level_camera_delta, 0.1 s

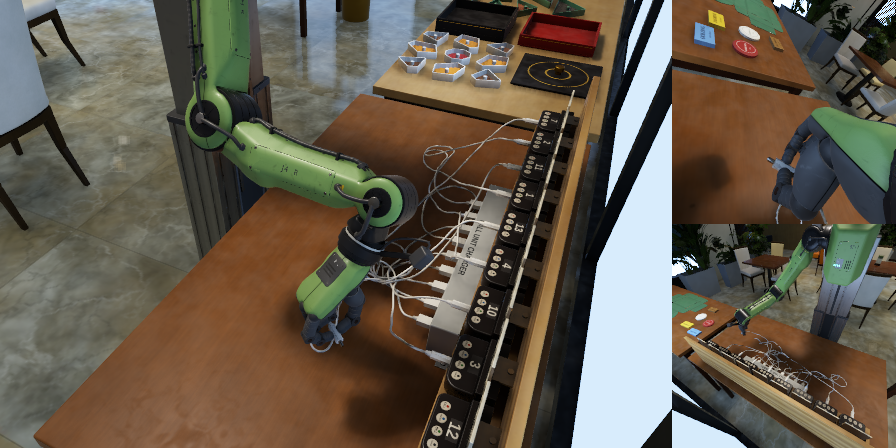R 1 625 476, 8 100 0, -87 6 -49, 0, tips 17 35 106, 19 56 108, 7 45 63, -10 42 56. Base. Camera 1536, 0 65 76, 100 -1 0

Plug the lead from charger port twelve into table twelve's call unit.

R512490465500482499499t504517491i504483488m500500500r500501499 B500500500
